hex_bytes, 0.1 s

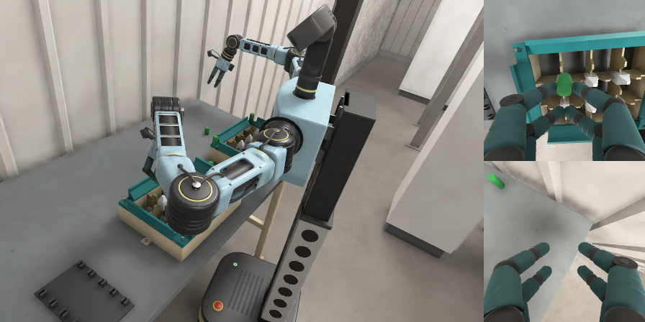R -39 607 1515, -35 94 2, 7 0 100, 37, tips 19 -27 131, 19 26 131, -19 27 131, -19 -26 131. L -129 604 718, 0 100 0, 61 1 79, 17, tips 19 16 130, 19 -17 130, -19 -6 128, -19 7 128. Base. Camera 760, 10 57 81, 99 -17 0

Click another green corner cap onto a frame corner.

801806806800800800ABB800800800800800800800800800800800800807800802800800800FBD8008008008008008008008008008008008007F280981C
